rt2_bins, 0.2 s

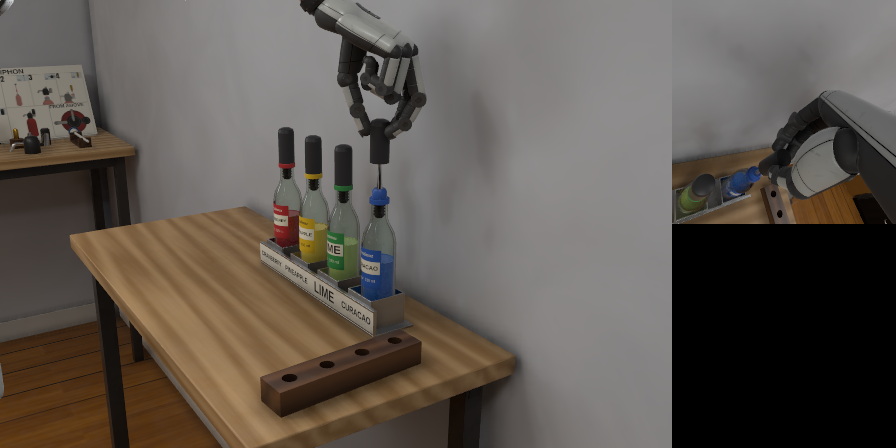R 734 -244 328, 1 1 -100, 74 -68 0, 20, tips 22 47 177, 34 88 178, 8 87 178, -14 61 79, -31 60 72. Base. Camera 91 -1099 507, 53 80 -30, 83 -55 -1

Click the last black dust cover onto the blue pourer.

0 129 127 117 128 127 128 247 128 128 128 128 128 128 128 128 128 128 128 128 128 128 128 128 128 128
